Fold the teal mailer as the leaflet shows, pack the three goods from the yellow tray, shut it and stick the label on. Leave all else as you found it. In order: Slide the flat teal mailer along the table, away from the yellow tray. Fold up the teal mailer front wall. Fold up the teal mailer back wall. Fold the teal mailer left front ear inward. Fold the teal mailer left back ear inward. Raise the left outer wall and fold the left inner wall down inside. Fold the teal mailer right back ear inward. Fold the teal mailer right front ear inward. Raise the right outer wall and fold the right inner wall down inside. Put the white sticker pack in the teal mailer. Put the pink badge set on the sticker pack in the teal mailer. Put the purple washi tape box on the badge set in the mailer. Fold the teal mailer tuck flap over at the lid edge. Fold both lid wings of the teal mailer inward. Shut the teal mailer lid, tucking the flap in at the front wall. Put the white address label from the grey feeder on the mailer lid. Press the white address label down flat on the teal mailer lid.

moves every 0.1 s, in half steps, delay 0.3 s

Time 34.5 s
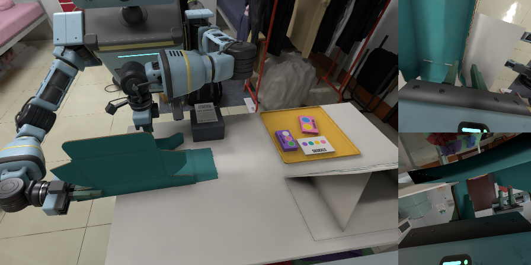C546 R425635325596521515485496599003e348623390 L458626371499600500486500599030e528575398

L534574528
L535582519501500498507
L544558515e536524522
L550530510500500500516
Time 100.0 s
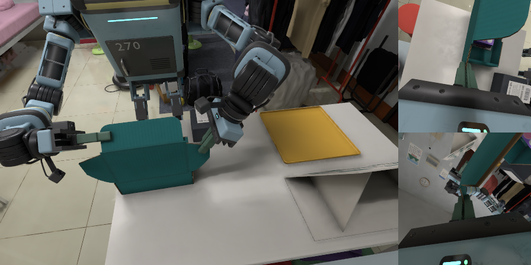C546 R446587336599500515492580559002e362607397 L499605337451587492484500599002e547574414

R500518503471498498500
R498494499526498505520 L500500500
R491478496563500510500
R477474490579500512505
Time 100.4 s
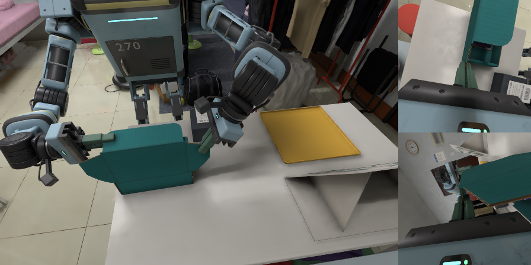C546 R445593338599499515500600501010e364612400 L499605337451587492484500599002e547574414

R449474481578500514500
R425476476561500519500
R423476476515496536500e447428467
R433478479466488557500
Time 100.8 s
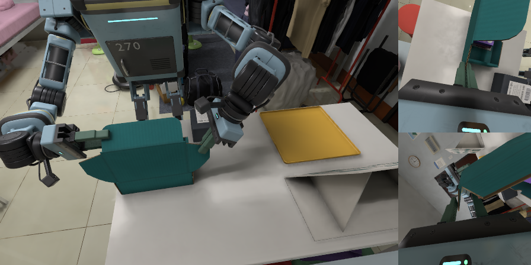C546 R443590337599499515495593537035e362610399 L499605337450586492484500599002e547574414

R445484480438482566500
R458494483429476564500
R474498485428466548500
R487504488434456530500
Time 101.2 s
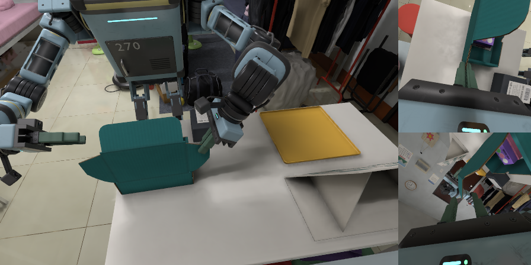C546 R428585332595524518470582548035e352595392 L499605336451587492484500599002e547574414

R497510490447454517500
R500506493454456511503
R499506494460458507500
R499506494460456507500
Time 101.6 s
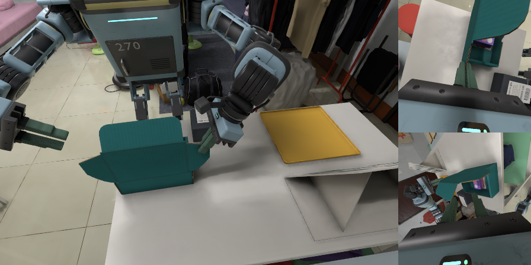C546 R422585329575564513436577493035e351580387 L499605337450586492484500599002e547574414

R501506496458454506500
R501508496459452504500
R499508494461448505500
R500508493458446506503
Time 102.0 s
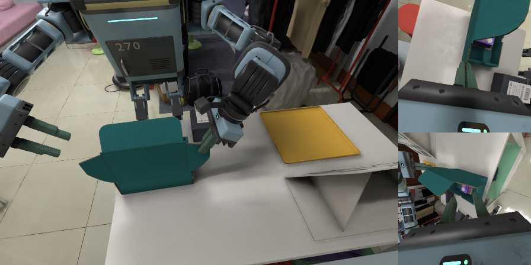C546 R422586328566574513441562449038e355576385 L499605337450586492484500599002e547574414

R502512491451436505500
R502516491444426505500
R503518492452434504500
R506520495465450503500
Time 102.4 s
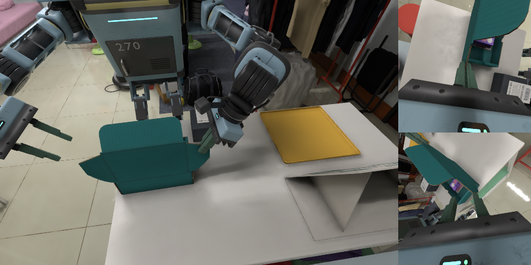C546 R422588326558580513466538414041e358574384 L499605337450586492484500599002e547574414

R510522497480470503500
R514530501492488501500e502508501
R522542504
R526548505500500500495
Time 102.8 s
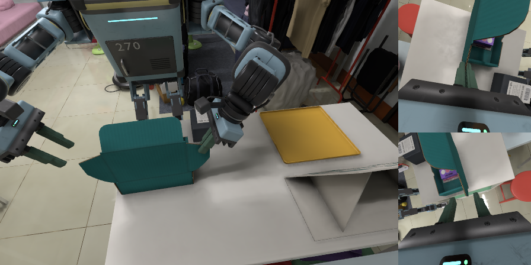C546 R423592325550586508510504401041e360573383 L499605337450586492484500599002e547574414

R526546505
R519532505500500500485
R510518503
hold
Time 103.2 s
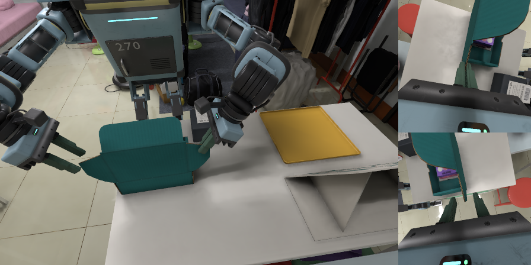C546 R427600325549587508516500401036e361577384 L499605337450586492484500599002e547574414

hold
R500500500500500500479
hold
hold
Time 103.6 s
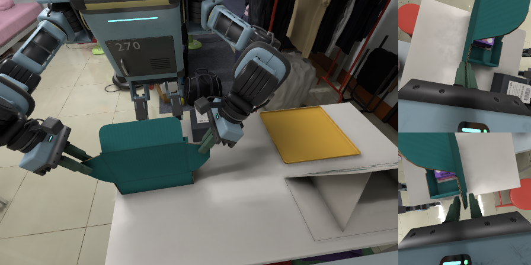C546 R430605326549587508516500401021e363579384 L499605337450586492484500599002e547574414

hold
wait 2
R500500510500530500500 L496500509501472498500
R500500520499560502500 L493500520501442498500
R502498527497574500500 L488500526500428497500e553508546
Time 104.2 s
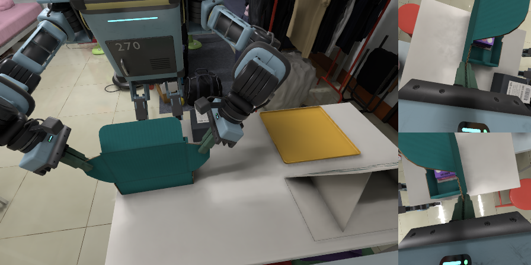C546 R430605326549587508516500401002e363579384 L499605337450586492484500599002e547574414

R506498525500576500500 L486500525501424498500
R512500524500578500500 L483502519503422500500e516518522
R516498522499580502500 L479502517500422500500e491542506
R517498523497582500500 L475502516500418500500e473548492
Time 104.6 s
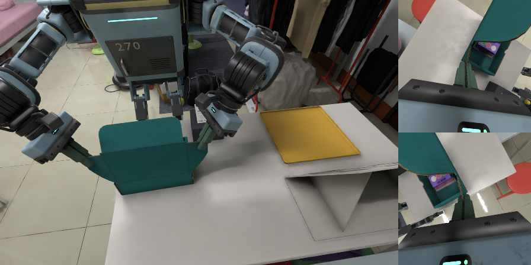C546 R430605329549587490480500402002e354585388 L498605340457587475451501587002e555576421

R522500524496582499500e538524499 L474504515499418502500e464534478
R525502524491582496500e554524496 L471504515494418501500
R526504525486580495500 L471508515489420502500
R522506527480568493500 L471510518482430501500
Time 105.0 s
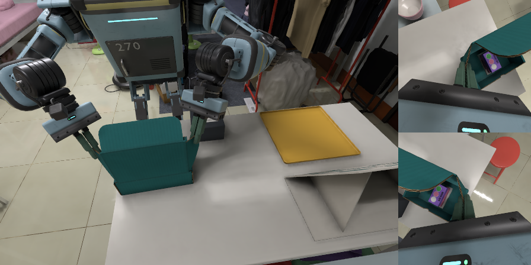C546 R433605335534587464428500431002e352589389 L494605344478586454410501544002e555582423

R515510529473546489500 L477514523476452502500
R506514532467526490500 L484518528470474500500
R500518533463512492500 L489522532465488496500
R499522532461504495500 L493526532464496495500
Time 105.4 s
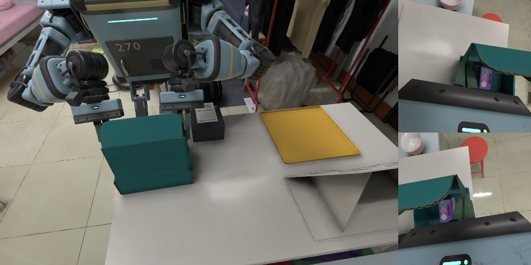C546 R437606340510581443402500482002e364594389 L488606348508581442401500486002e546587417

R498524529461500495500 L494528528464500495500
R498524526464498495500e476538532 L496528525466500495500
R497520520468498496500 L495526519471500495500
R499516514476496499524 L498520513478500496500
